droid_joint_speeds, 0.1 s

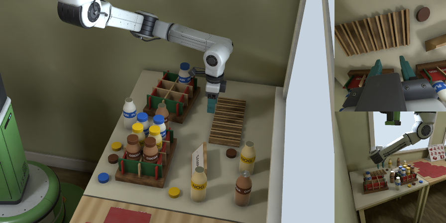R joints -61 58 91 90 -59 -89 -18, 784 63 921, -1 0 -100, -21 -98 0, 52. Torso joints 563. Base. Camera 627 -1355 2029, -1 78 -63, 100 1 0

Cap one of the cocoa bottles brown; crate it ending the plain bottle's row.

[0.64, -0.17, -0.15, -0.48, 0.16, 0.15, -0.16, 0.45, 0.000, 0.000, 0.000, 0.00]
